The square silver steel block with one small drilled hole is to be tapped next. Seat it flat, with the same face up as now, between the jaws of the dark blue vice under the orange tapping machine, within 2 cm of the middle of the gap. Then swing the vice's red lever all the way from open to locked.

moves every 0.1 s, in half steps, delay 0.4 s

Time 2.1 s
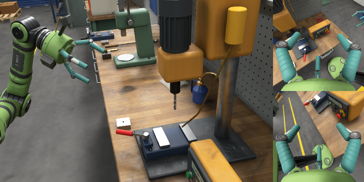C530 R507619319499546589600500501102e472631223 L465576420584545470489460409102e388614442

hold
L501510510502500502500
L501528524508502501500
L503552546515502504500
L503574566521504506500
L505588580525504507500
L506596586529504507500
L506598586529504507500
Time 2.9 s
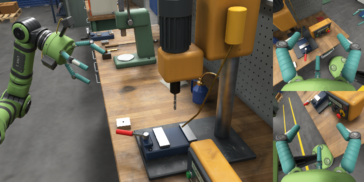C530 R507619319499546589600500501102e471631223 L465580423584546471488463408102e388617442

L506598586529504507500
L506596586529504509500
L504596588529504509500
L504596588529504509500
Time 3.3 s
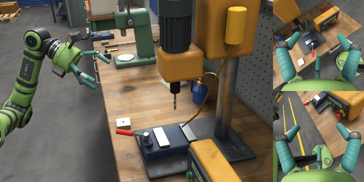C530 R507619319499546589600500501102e471631223 L466596437581553476487478403102e388626438

L504598588529504507500
L506598586529504507500
L506596586529504507500
L506596586529504507500
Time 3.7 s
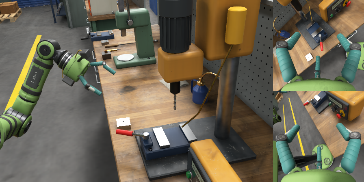C530 R507619319499546589600500501102e471631223 L467612452578560484484493401102e386631435

L504596588531504507500
L504596588531504507500
L506594588529504507500
L506590586529504507500
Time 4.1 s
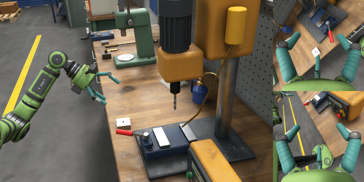C530 R507619319499546589600500501102e471631223 L468629467575565492481509402102e385634433

L505586582527502507500
L504572570525502505500
L504554552519500504500
L504530532
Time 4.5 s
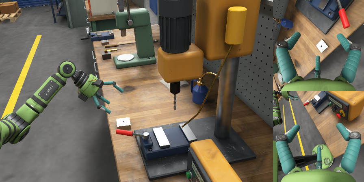C530 R507619319500546589600500501102e471631223 L469646481572569501478524406102e385635433

L502512516506500501500
hold
hold
hold
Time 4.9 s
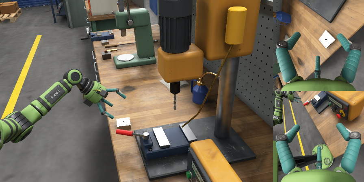C530 R507619319500546589600500501102e471631223 L469656491570571508475534409102e387634434

L502502500
L508516501
L516534502
L525552503
L529562507
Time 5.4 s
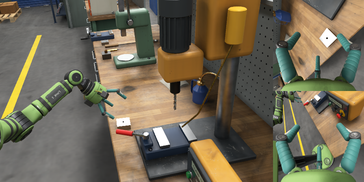C530 R507619319499546589600500501102e471631223 L469657492570571509475536410102e388634434

L531568507
L529566507
L525554505
L519540504
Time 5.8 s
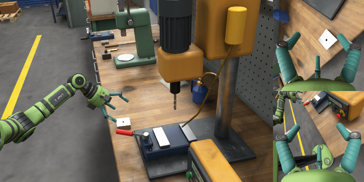C530 R507619319499546589600500501102e471631223 L473664493570571509475535410102e390636434

L510522501
hold
L500502500
L500500500500500500460
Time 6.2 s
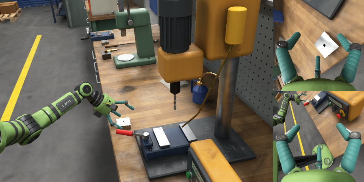C530 R507619319499546589600500501102e471631223 L477673493570571508475535410102e395637433

L500500500500500500460
L500500500500500500460
L500500500500500500477
hold
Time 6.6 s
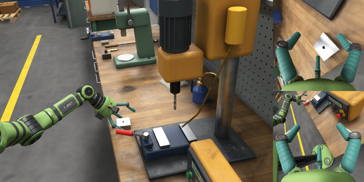C530 R507619319499546589600500501102e471631223 L478675494570571509475535410098e396638433

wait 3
L500476500e500498502
L500450500
L502412500
L504384496502498498500
L512370481
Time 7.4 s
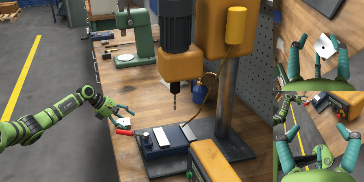C530 R507619319499546589600500501102e471631223 L478675493570571508475535410071e396638433

L524376465500496500500e498468518
L544398445500496500500
L560428427500494500500
L574458411
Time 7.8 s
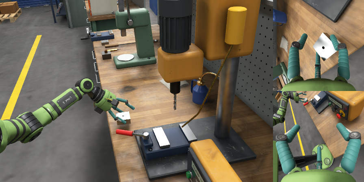C530 R507619320499546589600500501102e472631223 L478662493570571509476535410071e394633435

L577478403500496500500
L576490405500496498500e533514492
L570494411500494498500e539516490
L556494429
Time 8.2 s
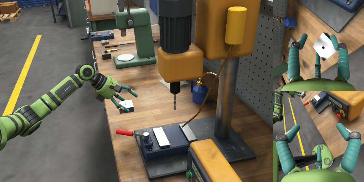C530 R507619320499546589600500501102e472631223 L485647486570571511478535409071e395631437

L541494449
L519494472
hold
hold
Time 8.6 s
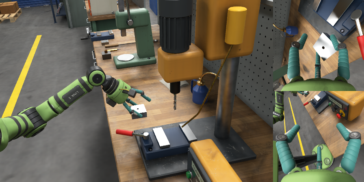C530 R507619320499546589600500501102e471631223 L499645469569571513481535408071e402633435

hold
hold
hold
hold
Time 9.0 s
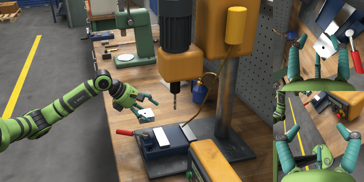C530 R507619320499546589600500501102e471631223 L503645464569571514482535408071e403633435

L498494498
hold
L498492498
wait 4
L522502498
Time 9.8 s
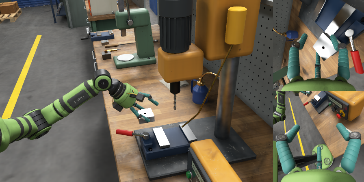C530 R507619320499546589600500501102e471631223 L503645464569571513482535408071e403633435

L550508496500500502500
L584518494
L604520496
L610522494
L600520493500500500500
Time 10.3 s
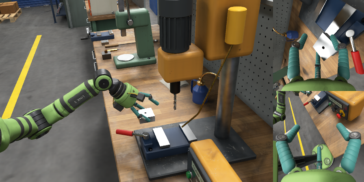C530 R507619320500546589600500501102e471631223 L506646464569571513482535408071e406633435

L571522484e573502470
L540524477e539512475
L514528468
L504530467
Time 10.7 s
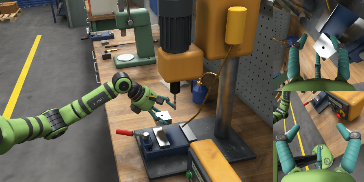C530 R507619320499546589600500501102e471631223 L524650463568572513481535408071e423632431

L500528468
L501524472
L501520476
L502514482
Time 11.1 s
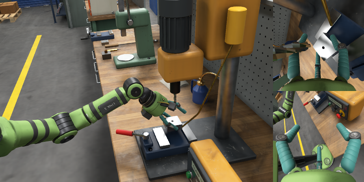C530 R507619320499546589600500501102e471631223 L530656459568572513481535408071e428635428

L501506488500500502500
hold
hold
hold
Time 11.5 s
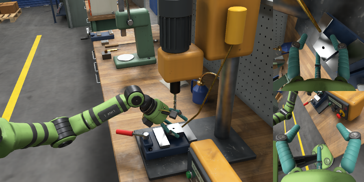C530 R507619320499546589600500501102e471631223 L530660455569572513481535408071e427637426

L500500498500500500511
L496498496
L477490493
L450482490
L420466487
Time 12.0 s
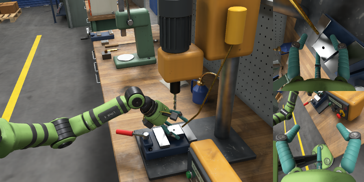C530 R507619320499546589600500501102e471631223 L530660455568572513481535408071e427637426

L396454486
L382446491498496504500e399490534
L378448504497488508500e407482531
L385460529494478515500e424476525
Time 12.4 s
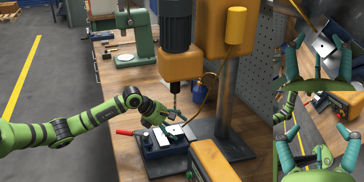C530 R507619319499546589600500501102e471631223 L526658453568572514482535408082e420638428

L391472551492468519489
L395482566490462521500
L399492566490460521461
L411516550492466519500
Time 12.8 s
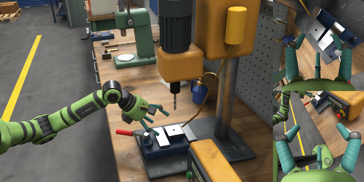C530 R507619319499546589600500501102e471631223 L506649452566573516485534407082e404636434

L429544528496476515460
L450564504497486508470
L466568486498494504473e467542474
L477552472500498502500e473538473
